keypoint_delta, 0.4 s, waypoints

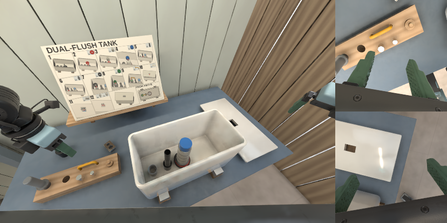R 467 286 234, 23 94 24, 73 0 -69, 110. L -344 375 172, 7 100 0, 95 -7 -32, 52. Base. Head -1 47. Camera 617, 0 73 68, 100 0 0

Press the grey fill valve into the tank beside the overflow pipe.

R501499499496499502497502504 L414523472494502502487497468 B500500500 E500500
